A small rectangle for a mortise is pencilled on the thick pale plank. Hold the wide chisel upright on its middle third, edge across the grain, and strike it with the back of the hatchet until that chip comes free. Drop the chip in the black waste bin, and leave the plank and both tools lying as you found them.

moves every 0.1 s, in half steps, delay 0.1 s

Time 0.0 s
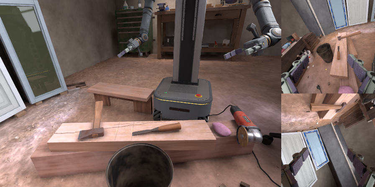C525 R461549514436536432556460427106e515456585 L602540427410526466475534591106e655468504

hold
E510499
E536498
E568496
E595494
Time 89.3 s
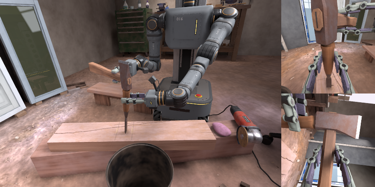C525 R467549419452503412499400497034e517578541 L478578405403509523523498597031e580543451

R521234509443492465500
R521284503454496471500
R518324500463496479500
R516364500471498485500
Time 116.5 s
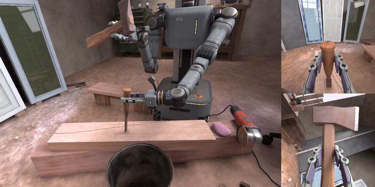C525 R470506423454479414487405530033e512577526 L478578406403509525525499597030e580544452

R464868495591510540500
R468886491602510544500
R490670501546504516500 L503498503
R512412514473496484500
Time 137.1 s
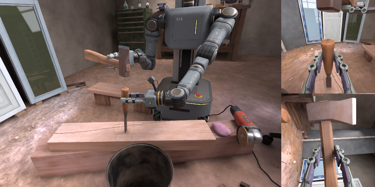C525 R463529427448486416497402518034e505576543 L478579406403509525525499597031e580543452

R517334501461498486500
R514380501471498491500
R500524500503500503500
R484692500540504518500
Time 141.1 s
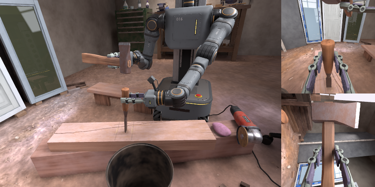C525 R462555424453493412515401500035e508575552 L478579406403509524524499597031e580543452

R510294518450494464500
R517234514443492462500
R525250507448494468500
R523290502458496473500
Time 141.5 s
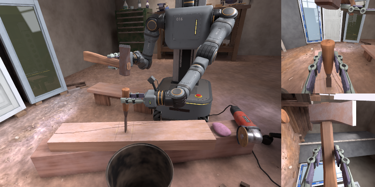C525 R463535426453484413500402518034e500574550 L478579406403509525525499597031e580543452

R518332500466498479500
R516378500474498485500
R501514502500500503500
R484670503531502523500
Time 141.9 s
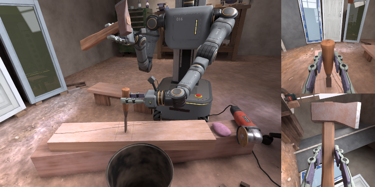C525 R466506426451474417487408536033e502576532 L478579406403509525525499597031e580543452

R475814498568504544500
R475896490596506562500
R489784494
R501532507506500500500
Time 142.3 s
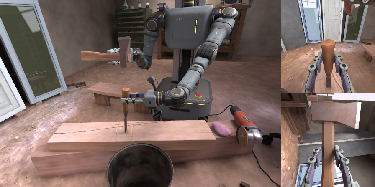C525 R462552425453493412513401501034e507575552 L478579406403509525525499597031e580543452

R510332518456496467500
R513244515441494459500
R522238510442494463500
R522278504452496470500
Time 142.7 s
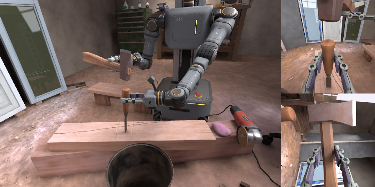C525 R463533426453484413500402518034e499574548 L478579406403509525525499597031e580543452

R520320499462496477500
R517360498470496484500
R507468499492498497500
R490624504523502517500
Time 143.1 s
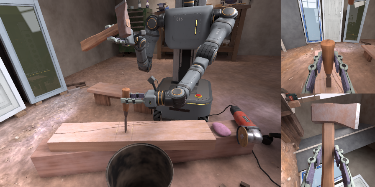C525 R466505426452474417487408537033e502576532 L478579406403509525525499597031e580543452

R477774501557506538500
R473874494587508557500
R485840492584506554500
R498612501527500516500
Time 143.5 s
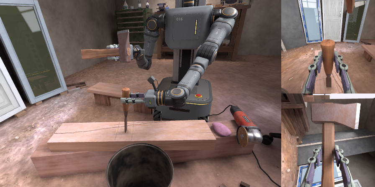C525 R462547425453490412510401506033e506575552 L478579406403509524524499597031e580543452

R509394513469496477500
R504348517464494473500
hold
R505446506488498492500
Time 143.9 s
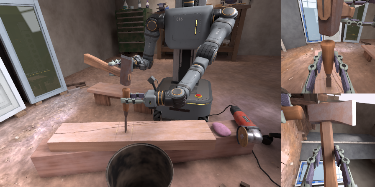C525 R463542426454488412504401512034e500574553 L478579406403509525525499597031e580543452

hold
hold
R507450496489498494500
R516406491483496486500
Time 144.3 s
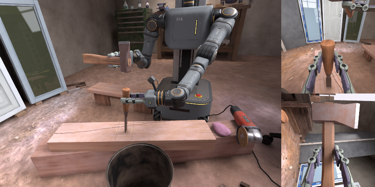C525 R463539427454487412502401514033e500574553 L478579406403509525525499597031e580543452

R525342483472492474500
R533306480468490467500
R534306481467488468500
R531356487475490477500
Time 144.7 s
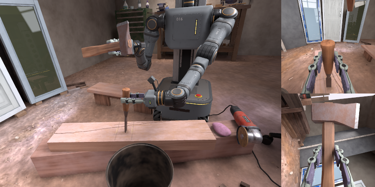C525 R466516424454482413488404526033e502576533 L478579406403509525525499597031e580543452

R508514493503494500500
R484682500535500525500
R461828504570506550500
R450890509593508567500
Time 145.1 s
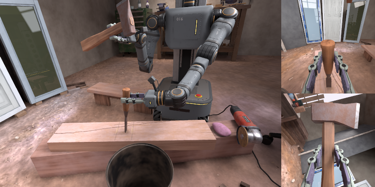C525 R467521423456486411489403521033e500575543 L478579406403509525525499597031e580543452

R472734511557506541500
R507480508493498492500
R527308506460496458500
R534234500445494455500
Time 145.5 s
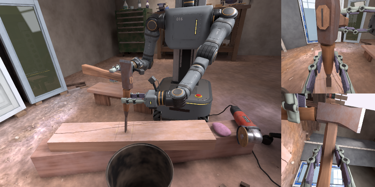C525 R463555423456499410509400497035e504575552 L478579406403509524524499597031e580543452

R534246500449494460500
R526288499457496469500
R521332497466496476500
R517372498473496484500
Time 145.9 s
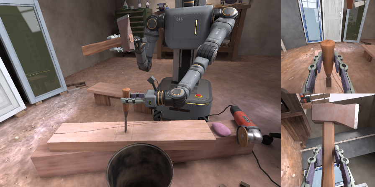C525 R468513423456484412484405525033e502576530 L478579406403509525525499597031e580543452

R503500500496500501500
R483654504525502523500
R464800507561506545500
R451884511589508566500
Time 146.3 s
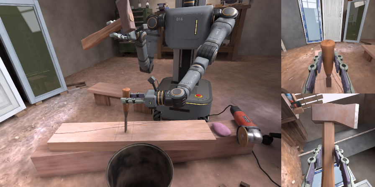C525 R467517422456484412487404524033e500576541 L478579406403509524524499597031e580543452

R464798513574506552500
R497556508514500507500
R525340505461496465500
R531248499446494457500
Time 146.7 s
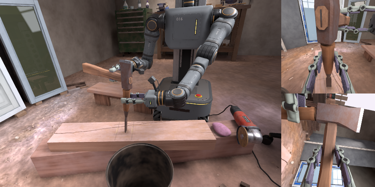C525 R463554424456500410507400497034e502574551 L478579406403509524524499597031e580543452

R536234498443494459500
R528276499453496467500
R524318497462496475500
R520356499471496482500
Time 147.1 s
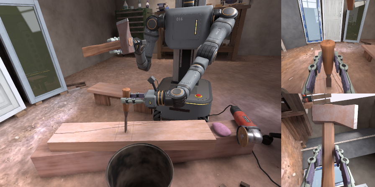C525 R468515423456485412485404524033e501576532 L478579406403509525525499597031e580543452

R510454499489498496500
R490608504517502517500
R470758505550506539500
R454864508581508560500
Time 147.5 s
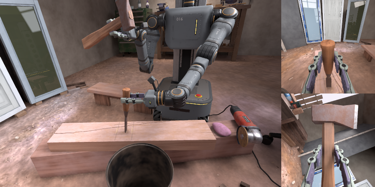C525 R468513423456483412485405526033e501576538 L478579406403509524524499597031e580543452

R457850511585508561500
R485634510532502522500
R520390504469496477500
R533270501448494458500
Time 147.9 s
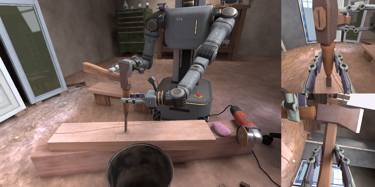C525 R463556423455500411509400495036e503575551 L479579406403509524524499597031e580543452

R536228498442492458500
R531264499450494464500
R526306499459496472500 L503498503
R521346497469496479500
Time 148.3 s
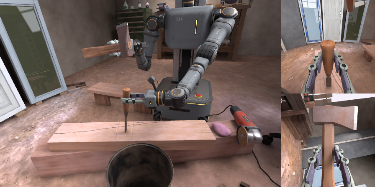C525 R467517423456485411486404523033e501576533 L478579406403509525525499597031e580543452

R513412499481498490500
R494560502509500511500
R476714505539504532500
R458842507574506555500
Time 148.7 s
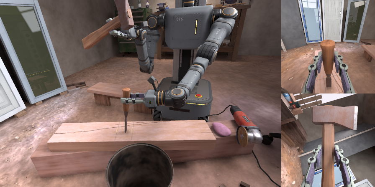C525 R468509423456482412483406528033e501576535 L478579406403509524524499597031e580543452

R451886511593508567500
R475710511553504536500
R511456506487498488500
R528296505456496456500
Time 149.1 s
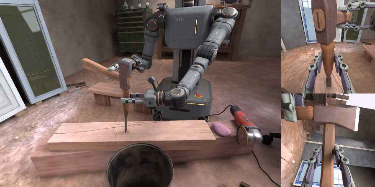C525 R463556423456498410511401496036e503574552 L479579406403508524524499597031e580543452

R534230500445494455500
R533250501450494461500
R526292499458496470500
R521336497465496478500
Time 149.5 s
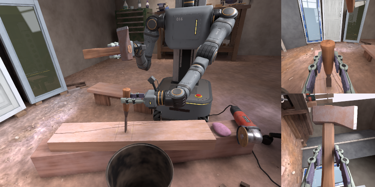C525 R467519423456486411487403521033e500576535 L478579406403509524524499597030e580543452

R517380498474498485500
R501514502500500503500
R483670504529502525500
R463812506563506548500
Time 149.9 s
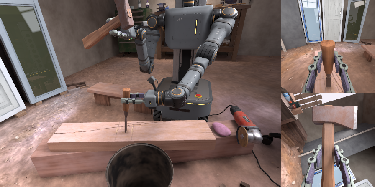C525 R469507423456481412482406530033e502576532 L478579406403509524524499597030e580543452

R450890509590508567500
R467776510
R501530507507500502500
R522368507467496468500
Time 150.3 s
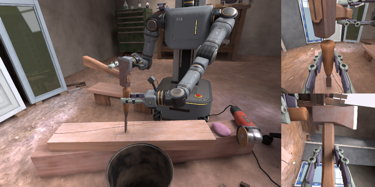C525 R462554423456500410511401495035e503575551 L478579406403509524524499597031e580543452

R522348504465496469500
R518396503
hold
R503482500
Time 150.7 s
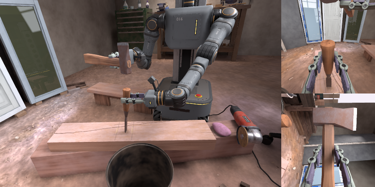C525 R465538424457493410497400509033e500575548 L478579406403509524524499597030e580543452

hold
hold
R503492500496500498500
hold
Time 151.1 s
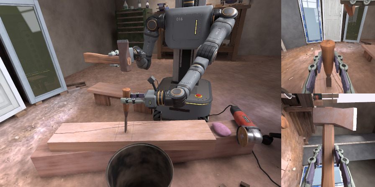C525 R465537424457493410497400509033e500574548 L478579406403509524524499597030e580543452

hold
R483506499503500495500
R460520500512502490500
R433538500524504482500
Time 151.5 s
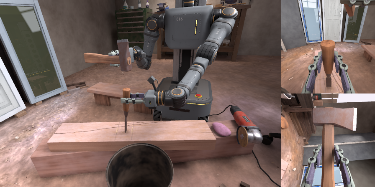C525 R464538423457495410495400508033e495573549 L478579406403509524524499597030e580543452

R413552501533506477500
R406566502536508474500
R405578503536510471500
R415594505535512470500
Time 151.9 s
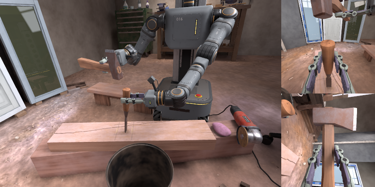C525 R451548423455517412482402490033e473560551 L478579406403509524524499597030e580543452

R426606506532514467500
R443622507529516467500
R458630507524518466500
R470638508522518468500
